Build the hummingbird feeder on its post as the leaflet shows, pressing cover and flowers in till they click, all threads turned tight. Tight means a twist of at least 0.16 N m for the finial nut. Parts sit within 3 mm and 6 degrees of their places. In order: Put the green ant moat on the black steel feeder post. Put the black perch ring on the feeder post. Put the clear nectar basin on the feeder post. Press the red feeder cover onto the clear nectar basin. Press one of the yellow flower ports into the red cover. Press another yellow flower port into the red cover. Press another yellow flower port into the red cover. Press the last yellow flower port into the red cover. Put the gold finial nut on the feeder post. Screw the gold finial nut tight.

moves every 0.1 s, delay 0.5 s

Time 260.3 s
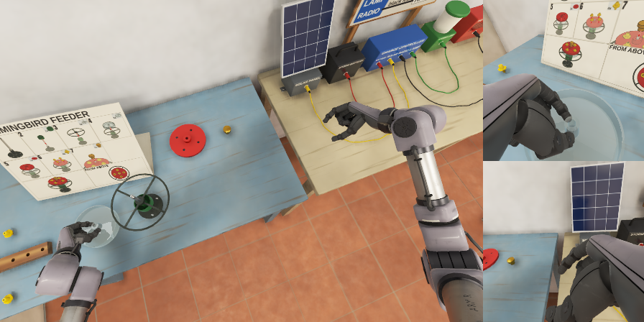C569 R567657337440578482484511598032t515514625i523578626m505544574r489540566l473538559e607632241 L376697266523589539592493461004t514467623i522439625m505456569r489460561l473462555e405631160

L532461516
L537466518m500499498r500499498
L540477520
L541486521500500500500
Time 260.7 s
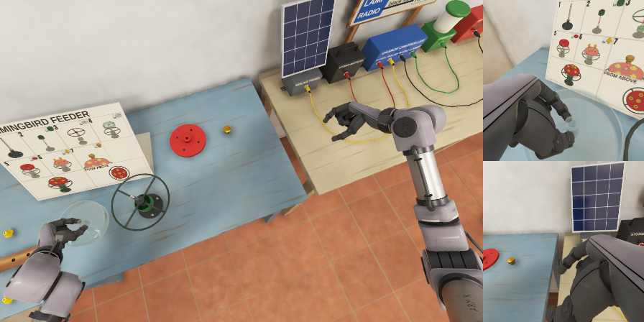C569 R567657337440578482484511598032t515514625i523578626m505544574r489540566l473538559e607632241 L378680266523589539592493461004t514467623i522439625m505456566r488459558l473461553e393619157

L544492522
L545497522
L538503519
L526510513
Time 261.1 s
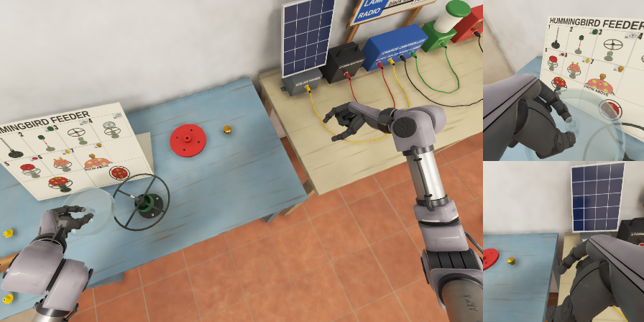C569 R567657337440578482484511598032t515514625i523578626m505544574r489540566l473538559e607632241 L393663274523589539592493461005t515468624i522440625m505455563r488458556l472461551e404632164

L513512507
L504506502
L501501500
hold
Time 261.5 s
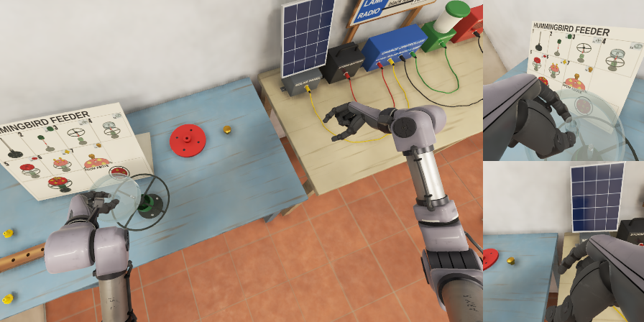C569 R567656337441578482484511598032t515514625i523578626m505544574r489540566l473538559e607632241 L412661283523589539592493461005t515468624i522440625m505455563r488458556l472461551e447651184

hold
hold
hold
L499500500
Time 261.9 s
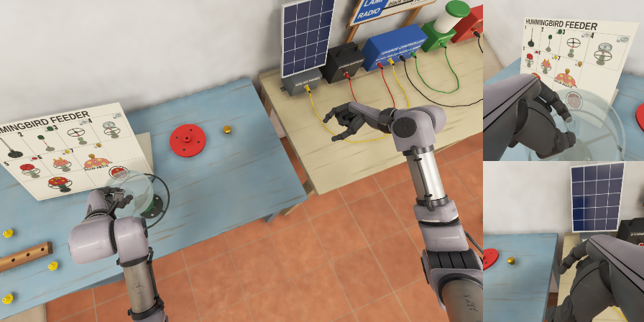C569 R567657337440578482484511598032t515514625i523578626m505544574r489540566l473538559e607632241 L415664285523589539592493461005t515468624i522440625m505455563r488458556l472461551e455651186

L498500500
hold
hold
hold
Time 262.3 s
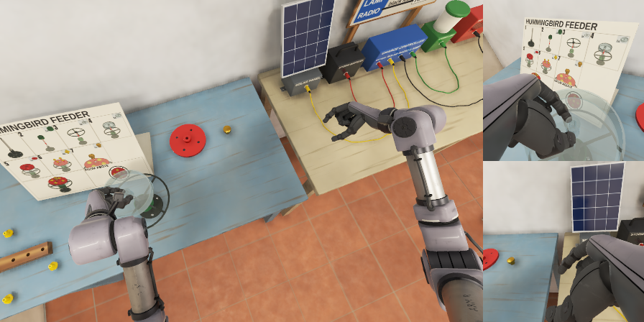C569 R567657337440578482484511598032t515514625i523578626m505544574r489540566l473538559e607632241 L415664285523589539592493461005t515468624i522440625m505455563r488458556l472461551e455651186

L499503498502500497500
L499507497503500495500
L499510497502500497500
L500514499
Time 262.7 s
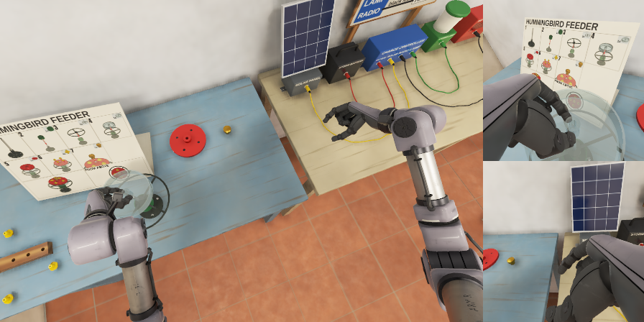C569 R567657337440578482484511598032t515514625i523578626m505544574r489540566l473538559e607632241 L415664285523589539592493461005t515468624i522440625m505455563r488458556l472461551e454651186

L500520500
L500525500
L500525499
L500522499
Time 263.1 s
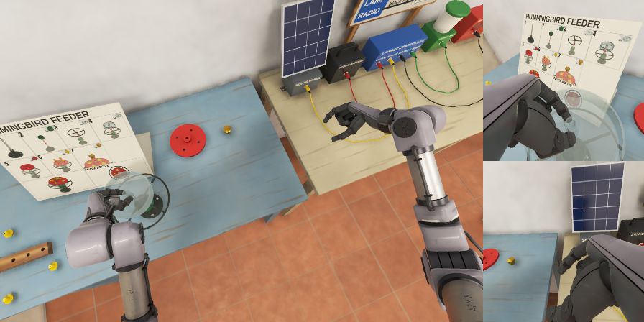C569 R567657337440578482484511598032t515514625i523578626m505544574r489540566l473538559e607632241 L415666284527587541592490461005t515468624i522440625m505455563r488458556l472461551e451651183

L500516500
L500511500
L500506500
hold
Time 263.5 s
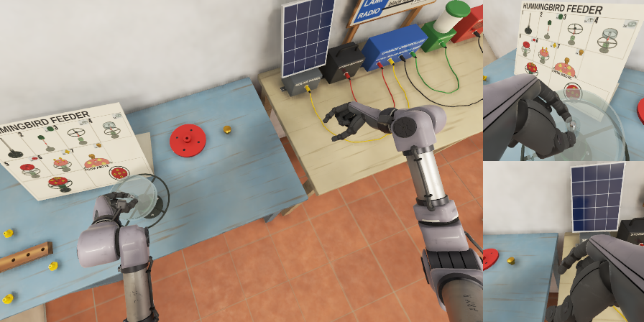C569 R567657337440578482484511598032t515514625i523578626m505544574r489540566l473538559e607632241 L415676284527587541592490461005t515468624i522440625m505455563r488458556l472461551e450651179

hold
hold
L500500500t501493498i499506498
Lt499500500i500501500
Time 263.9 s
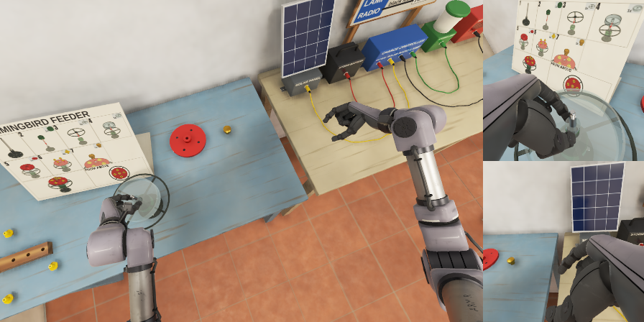C569 R567657337440578482484511598032t515514625i523578626m505544574r489540566l473538559e607632241 L415682284527587542592490461005t515468624i522440625m505455563r488458556l472461551e451650178

L500499500t500501500i500499500
hold
L499493498t501501500i500499500
L497485496i500499500
L495473496500501500500t500505500i500495500m500500501r500500501
L495464500501503499500t500509500i501491500m500501505r500501505l500501504
L501463516501506499500t500511500i501488500m500502507
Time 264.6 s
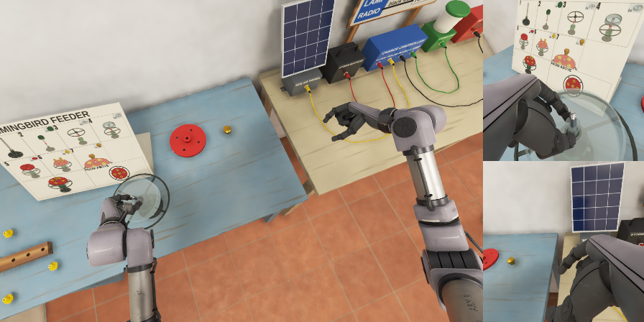C569 R567657337440578482484511598032t515514625i523578626m505544574r489540566l473538559e607632241 L415682284527587542592490461007t514469624i522438625m505455563r488458556l472461551e451650178

L508469532501509499500t500512500i501488500m500502508r500501505l500501505
L514481544502511498500m500500506r500501505l500501505
L514495547502512498500m500499504r500501505
L514510546502511499500
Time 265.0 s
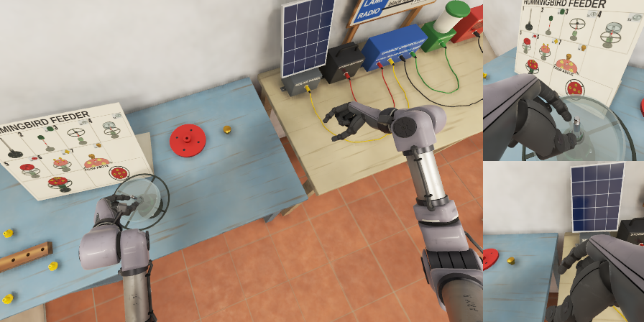C569 R567657337440578482484511598032t515514625i523578626m505544574r489540566l473538559e607632241 L413675283527587541591490461010t515471624i522437625m505455563r488458556l472461551e448650177

L513522544503510499500r500500502
L513529543503510499500m500500501
L512530541502510499500
L513530542502509498500
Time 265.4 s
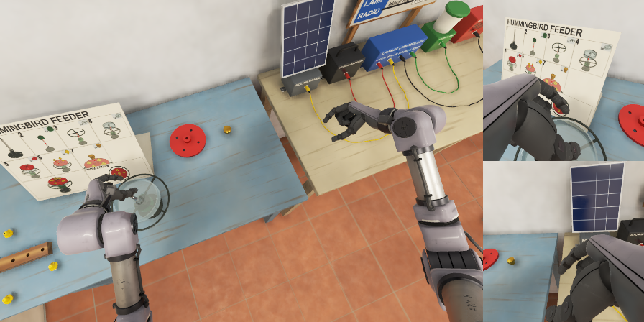C569 R567657337440578482484511598032t515514625i523578626m505544574r489540566l473538559e607632241 L416662295534585540586489450029t515484624i523423625m505457572r489459562l473462557e445652191

L513530542503509498500
L513531542503509499500
L512530541502509499500
L513531539502508499500
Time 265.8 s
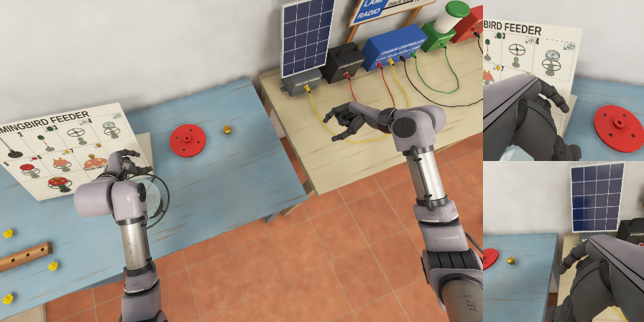C569 R567657337440578482484511598032t515514625i523578626m505544574r489540566l473538559e607632241 L423672317543583535575490434032t515486624i523422625m505456574r489460566l473462559e447651210

L514531536502507500500
L515528524501504500500
L514523513501502500500
L508514503
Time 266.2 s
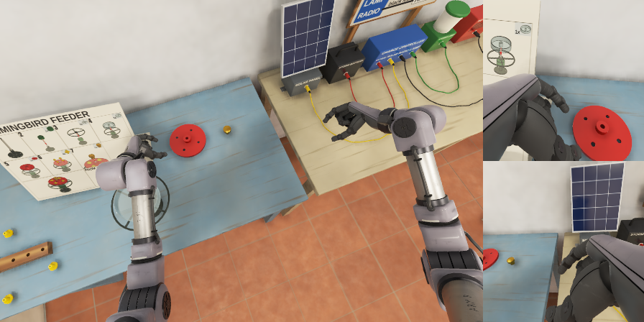C569 R567657337440578482484511598032t515514625i523578626m505544574r489540566l473538559e607632241 L429684335550581531564490424032t515486624i523422625m505456574r489460566l473462559e446647226

L502506500
hold
hold
hold
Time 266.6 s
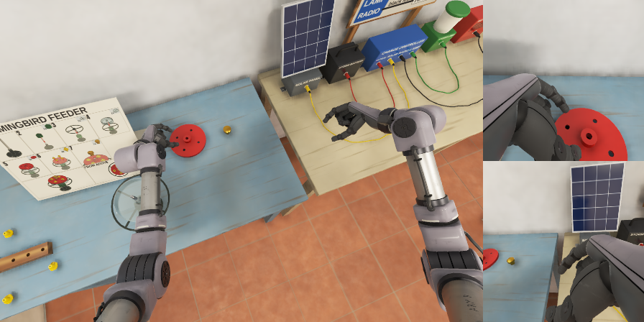C569 R567657337440578482484511598032t515514625i523578626m505544574r489540566l473538559e607632241 L434695348553580528557491418032t515486624i523421625m505456574r489460566l473462559e446642237

hold
hold
hold
hold
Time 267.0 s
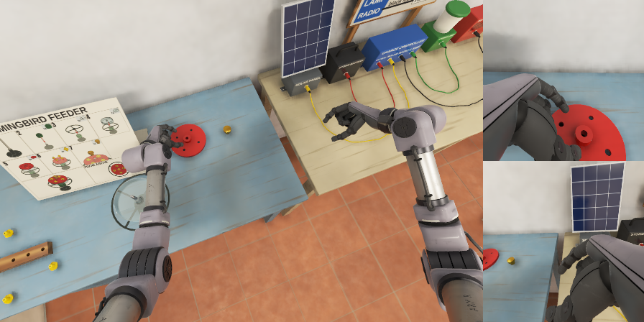C569 R567657337440578482484511598032t515514625i523578626m505544574r489540566l473538559e607632241 L436699349553580528556492418032t515486624i523421625m505456574r489460566l473462559e447641238

L505507502t500496500i500503500
L510514505t500498500i500501500
L512515506t501493500i500506500m500500499r500500499l500500499
L510514506t500498500i500502500m500501500r500500501l500500501
L508513504t500497500i500502500m500501500r500500501l500500501
L506510504t500492499i499507499m500500498r500500499l500500499
L504506502t500501500i500500501m500499500r500500499l500500499
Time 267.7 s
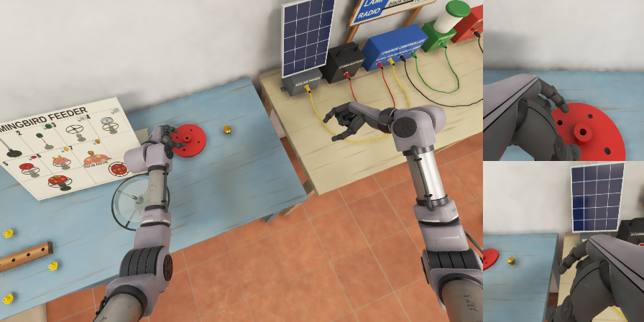C569 R567657337440578482484511598032t515514625i523578626m505544574r489540566l473538559e607632241 L438701349553580528556491418030t515484624i523423625m505456574r489460566l473462559e447641239

Li500499500l500500499
Lr500500501l500500501
Lt499504500i500497500m500500501
Lt499500500i500501500
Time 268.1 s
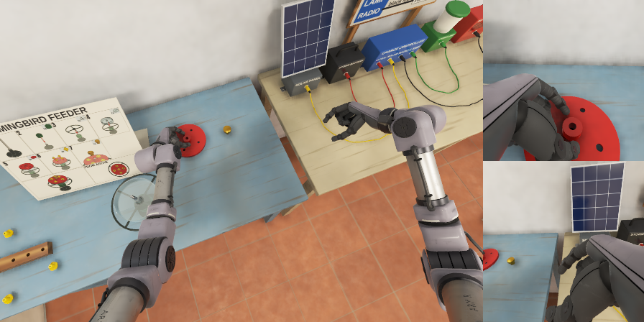C569 R567657337440578482484511598032t515514625i523578626m505544574r489540566l473538559e607632241 L442707352553580528556491418024t515480624i523426625m505457574r489460566l473462560e449638244

Lt499496500i500503500
hold
Li499504500
Lt499495500i500503500
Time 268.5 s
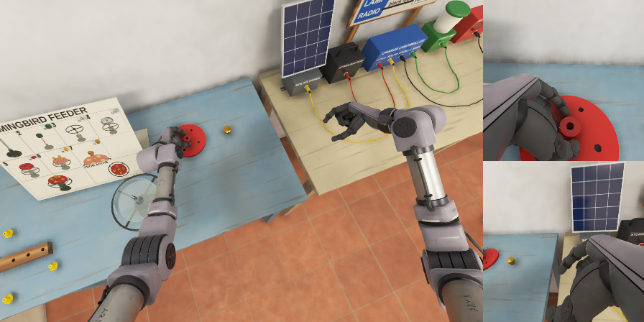C569 R567657337440578482484511598032t515514625i523578626m505544574r489540566l473538559e607632241 L442708352553580528556492418023t516480624i523427625m505456574r489460566l473462559e449637245

Lt499495500i500504501
Lt499495500i500504500
Lt499494500i500504500
Lt499494500i499506500
Lt499493499i500501500
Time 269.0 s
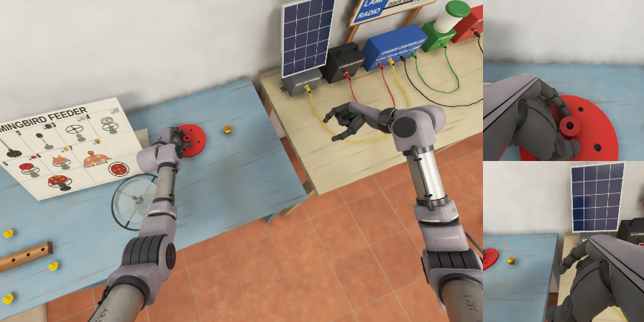C569 R567657337440578482484511598032t515514625i523578626m505544574r489540566l473538559e607632241 L442708352553580528556491418020t516478625i522431625m505456574r489460566l473462560e449637245

Lt499491499
Lt499494499i500505499
Lt499490497i499512497m500500498r500500498l500500499
Lt500485496i499517495m500500497r500500497l500500497
L500500499t500483495i499518494m500500497
